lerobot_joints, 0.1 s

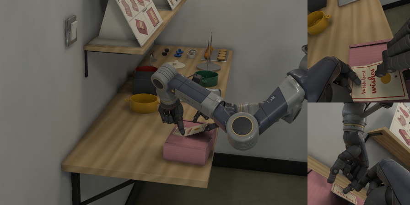R joints -36 28 -45 83 -58 -80 77, 451 178 98, 69 8 -72, 72 3 70, 14, tips 16 25 124, 15 65 126, 6 43 70, -10 41 61, -22 40 55. L joints 40 60 -54 70 77 -99 -37, 507 209 80, -33 5 -94, -44 88 19, 23, tips 15 -20 124, 15 -74 125, 7 -43 74, -10 -40 66, -22 -39 60. Torso joints 510. Base. Camera 37 1744 799, 33 -87 -36, -93 -36 2
{"right_j1.pos": -35.9, "right_j2.pos": 28.3, "right_j3.pos": -45.1, "right_j4.pos": 83.4, "right_j5.pos": -58.1, "right_j6.pos": -79.6, "right_j7.pos": 76.7, "right_grip.pos": 15, "right_thumb_x.pos": 16.0, "right_thumb_y.pos": 25.2, "right_thumb_z.pos": 124.1, "right_index_x.pos": 15.4, "right_index_y.pos": 65.1, "right_index_z.pos": 125.8, "right_middle_x.pos": 6.4, "right_middle_y.pos": 43.3, "right_middle_z.pos": 69.6, "right_ring_x.pos": -9.8, "right_ring_y.pos": 40.9, "right_ring_z.pos": 60.7, "right_little_x.pos": -22.0, "right_little_y.pos": 39.8, "right_little_z.pos": 54.8, "left_j1.pos": 39.8, "left_j2.pos": 60.2, "left_j3.pos": -54.4, "left_j4.pos": 69.9, "left_j5.pos": 76.7, "left_j6.pos": -98.8, "left_j7.pos": -36.6, "left_grip.pos": 24, "left_thumb_x.pos": 14.8, "left_thumb_y.pos": -20.1, "left_thumb_z.pos": 124.2, "left_index_x.pos": 15.1, "left_index_y.pos": -73.7, "left_index_z.pos": 125.4, "left_middle_x.pos": 6.6, "left_middle_y.pos": -43.4, "left_middle_z.pos": 74.1, "left_ring_x.pos": -9.7, "left_ring_y.pos": -39.8, "left_ring_z.pos": 65.9, "left_little_x.pos": -21.5, "left_little_y.pos": -39.1, "left_little_z.pos": 59.5, "t1.pos": 509.6, "forward.pos": 0.0, "left.pos": 0.0, "turn_left.pos": 0.0}

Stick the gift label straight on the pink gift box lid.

{"right_j1.pos": -36.7, "right_j2.pos": 27.2, "right_j3.pos": -45.7, "right_j4.pos": 84.7, "right_j5.pos": -59.1, "right_j6.pos": -81.1, "right_j7.pos": 76.8, "right_grip.pos": 17, "right_thumb_x.pos": 14.4, "right_thumb_y.pos": 22.2, "right_thumb_z.pos": 123.4, "right_index_x.pos": 15.3, "right_index_y.pos": 65.0, "right_index_z.pos": 125.7, "right_middle_x.pos": 6.3, "right_middle_y.pos": 43.6, "right_middle_z.pos": 73.3, "right_ring_x.pos": -9.8, "right_ring_y.pos": 41.4, "right_ring_z.pos": 64.4, "right_little_x.pos": -21.6, "right_little_y.pos": 38.7, "right_little_z.pos": 58.4, "left_j1.pos": 39.7, "left_j2.pos": 60.0, "left_j3.pos": -54.9, "left_j4.pos": 69.7, "left_j5.pos": 75.9, "left_j6.pos": -98.7, "left_j7.pos": -36.5, "left_grip.pos": 30, "left_thumb_x.pos": 14.9, "left_thumb_y.pos": -19.4, "left_thumb_z.pos": 124.0, "left_index_x.pos": 12.8, "left_index_y.pos": -83.4, "left_index_z.pos": 126.1, "left_middle_x.pos": 6.6, "left_middle_y.pos": -43.5, "left_middle_z.pos": 73.7, "left_ring_x.pos": -9.8, "left_ring_y.pos": -40.0, "left_ring_z.pos": 65.7, "left_little_x.pos": -21.4, "left_little_y.pos": -39.2, "left_little_z.pos": 59.1, "t1.pos": 509.2, "forward.pos": 0.0, "left.pos": 0.0, "turn_left.pos": 0.0}
